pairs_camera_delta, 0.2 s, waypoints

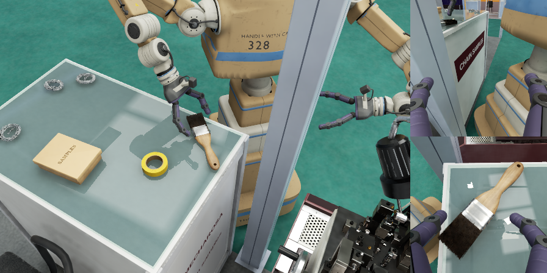R -25 -47 1060, 49 77 40, -56 63 -54, 90, tips 0 -54 146, 0 53 147. L 385 -88 1152, -94 3 34, 19 -77 61, 126, tips 0 75 146, 0 -74 147. Camera 827, 0 -65 -76

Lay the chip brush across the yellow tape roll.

R: position x=+1 y=+2 z=+1 grip=+1 thumb thumb_x=+0 thumb_y=+0 thumb_z=+0 index index_x=+0 index_y=+0 index_z=+0 | L: position x=+0 y=+0 z=+0 rotation rx=-0.1 ry=+0.0 rz=+0.0
